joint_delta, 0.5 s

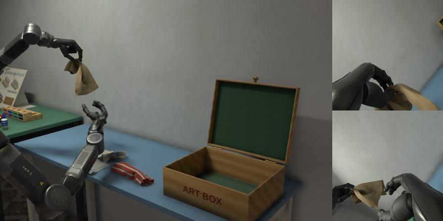R joints 35 33 -17 101 141 -23 22, 568 -145 262, 0 85 53, 100 0 0, 43, tips 15 19 124, 23 77 126, 7 77 125, -10 40 66, -21 39 59. L joints 121 18 -66 80 61 -74 43, 618 -10 447, 44 -17 -88, -82 33 -47, 1, tips 17 -41 122, 24 -58 125, 6 -56 125, -10 -43 56, -22 -41 51. Torso joints 175. Base. Camera -372 -1360 615, 75 62 -25, 64 -77 -1

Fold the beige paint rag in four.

R468359568514476507521502t500498500i500500500m500500500r500500500l500500500 L529458504451507489494499t501485494i498511496m500508496r500500500l501501501 B500500500
